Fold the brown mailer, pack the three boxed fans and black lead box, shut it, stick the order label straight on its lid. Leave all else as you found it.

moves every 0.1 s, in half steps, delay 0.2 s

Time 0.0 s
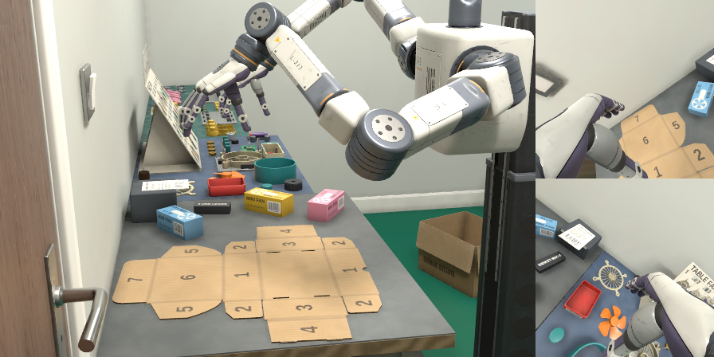C516 R482590727500600500401500488096t515488623i521606624m504606625r487607622l472604602e567505773 L473570591500600500599500512096t515512623i521394624m504394625r487393622l472396602e546570546

hold
B500504500
B500513499
B500526498
B500539497
B499549497
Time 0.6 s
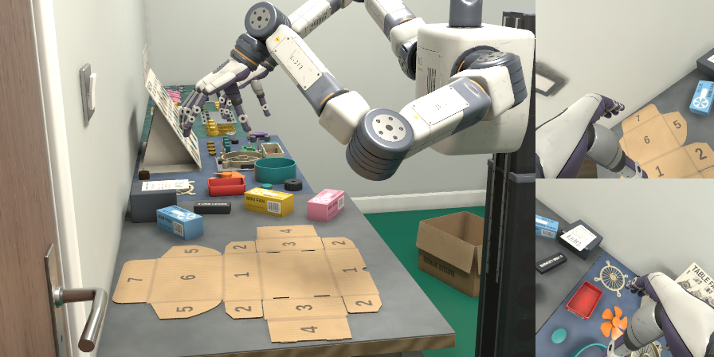C516 R483590723500600499401500488096t515488623i521606624m504606625r487607622l472604602e568505768 L474570587500600499599500512096t515512623i521394624m504394625r487393622l472396602e547570541

B499557496
B500561496
B499563496
B498561496
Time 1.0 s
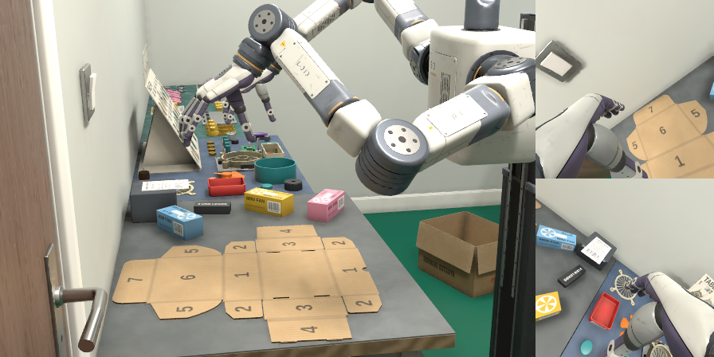C516 R488590696500600500401500489096t515488623i521606624m504606625r487607622l472604602e572505745 L477570561500600500599500511096t515512623i521394624m504394625r487393622l472396602e548570518

B499558496
B499551496
B499542497
B499531498
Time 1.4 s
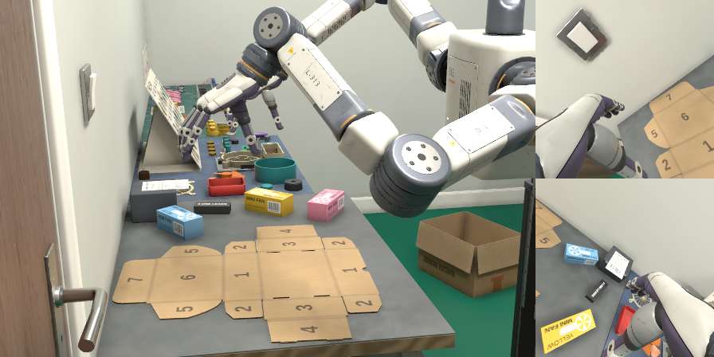C516 R492590676500600500400500490096t515488623i521606624m504606625r487607622l472604602e577505721 L479570540500600500600500510096t515512623i521394624m504394625r487393622l472396602e551570494

B499518499
hold
hold
hold
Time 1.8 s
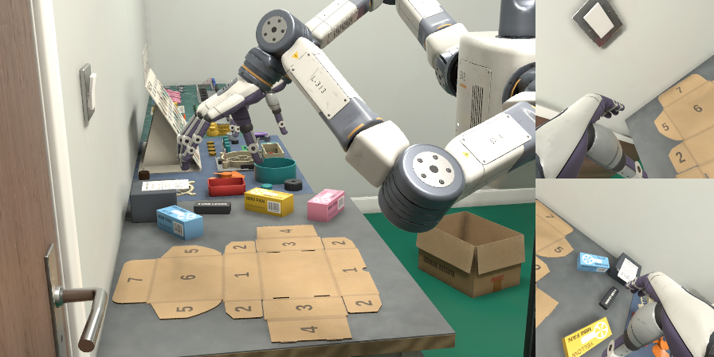C516 R493590667500600500400500491096t515488623i521606624m504606625r487607622l472604602e579505712 L480570531500600500600500509096t515512623i521394624m504394625r487393622l472396602e551570485

hold
hold
hold
hold
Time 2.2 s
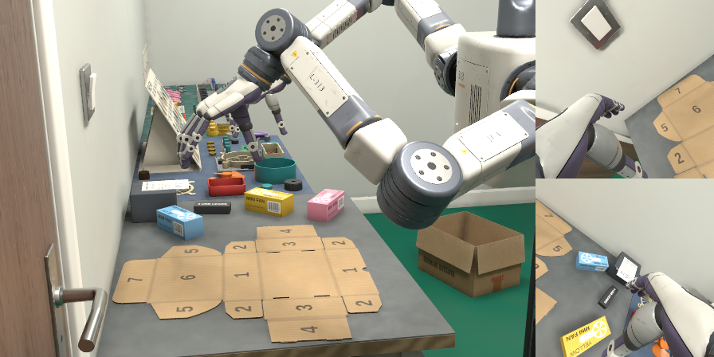C516 R493590668500600500400500491096t515488623i521606624m504606625r487607622l472604602e579505712 L480570532500600500600500509096t515512623i521394624m504394625r487393622l472396602e551570486

hold
hold
hold
hold
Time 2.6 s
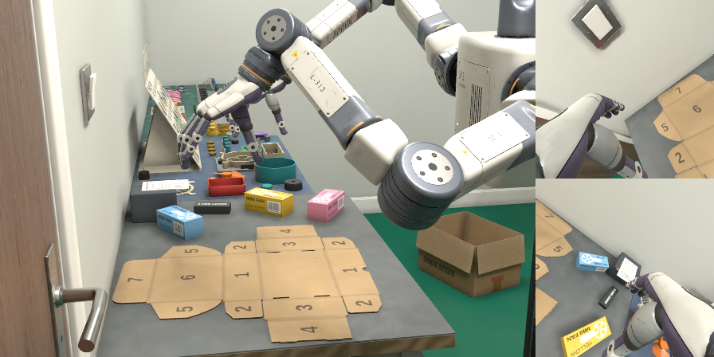C516 R493590668500600500400500491096t515488623i521606624m504606625r487607622l472604602e579505712 L480570532500600500600500509096t515512623i521394624m504394625r487393622l472396602e551570486

R500494500e500494500 L500494500e500494500
R500482500e500482500 L500482500e500482500
R500470500e500470500 L500470500e500470500
R500470500e500470500 L500470500e500470500
